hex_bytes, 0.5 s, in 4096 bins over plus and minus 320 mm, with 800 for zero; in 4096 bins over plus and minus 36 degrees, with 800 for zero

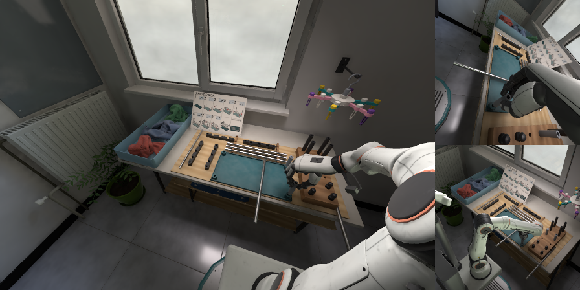R 366 593 373, 0 100 1, -77 0 63, 10, tips 22 50 176, 34 81 177, 9 83 178, -15 61 79, -31 59 72. Base. Camera 731, 0 68 73, 100 0 0

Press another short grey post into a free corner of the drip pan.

7FD7EE8577C87E6800FFF8068077FF800800800800800800800800800800800800800800800
